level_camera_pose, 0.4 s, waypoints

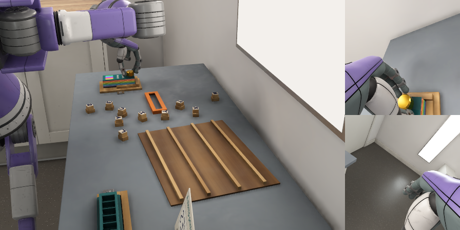R -513 251 656, 0 100 0, 18 0 -98, 96, tips 15 -12 123, 21 106 124, 4 106 125, -13 107 122. L -162 475 1356, 0 100 0, -75 0 -66, 29, tips 15 -25 125, 24 -69 125, 7 -69 126, -10 -43 56. Base. Camera 532, -1 43 90, 100 3 0
R372563414500600500518500402096t500500500i500500500m500500500r500500500 L459619589500600500425500434029t500500500i500500500m500500500r500500500 B500500500

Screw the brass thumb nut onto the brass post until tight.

L460619589500600499497499400030t500501500m500500499r500503508
